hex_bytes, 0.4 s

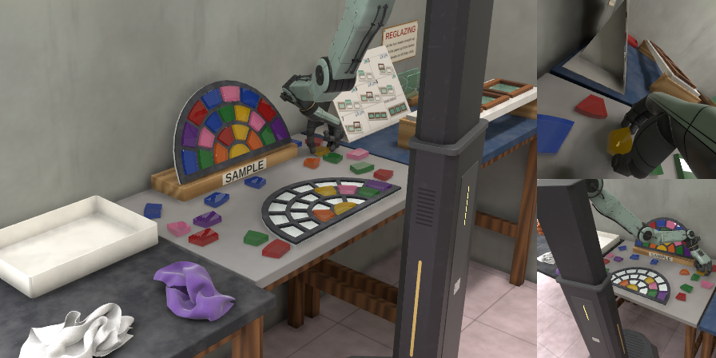R 191 903 2445, 0 100 0, 88 0 47, 50, tips 20 20 149, 31 90 150, 8 89 150, -13 49 78. Base. Camera 927, 0 39 92, 100 -1 0

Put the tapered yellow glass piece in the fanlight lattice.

7C07DF66A7FE800773B6E8048607EE7FD7C37F97FF7C77F98008017D9800800800
